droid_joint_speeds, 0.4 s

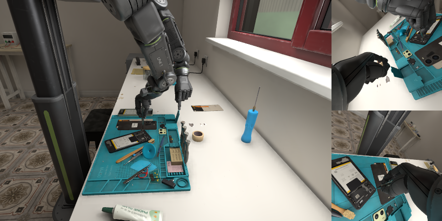R joints 55 41 -116 89 105 -41 -99, 281 -163 833, -1 -5 -100, -66 75 -3, 3, tips 12 32 104, 20 47 106, 5 48 105, -8 34 52, -18 34 47. L joints 61 4 -122 58 123 -17 -54, 434 -71 842, -6 0 -100, -13 99 1, 0, tips 28 -65 79, 24 -89 104, 5 -33 54, -8 -32 49, -18 -31 46. Torso joints 923. Base. Camera 324 -808 1180, 6 89 -45, 100 -6 2

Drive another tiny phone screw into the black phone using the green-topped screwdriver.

[0.10, -0.27, -0.10, -0.14, -0.10, -0.44, -0.51, 1.00, 0.000, 0.000, 0.000, 0.000, 0.000, 0.000, 0.000, 0.000, 0.000, 0.000, 0.000, 0.000, 0.000, 0.000, 0.000, 0.00, 0.00, 0.00, 0.00, 0.00, 0.00, -0.01, 1.00, 0.000, 0.000, 0.000, 0.000, 0.000, 0.000, 0.000, 0.000, 0.000, 0.000, 0.000, 0.000, 0.000, 0.000, 0.000, 0.001, 0.000, 0.000, 0.000]
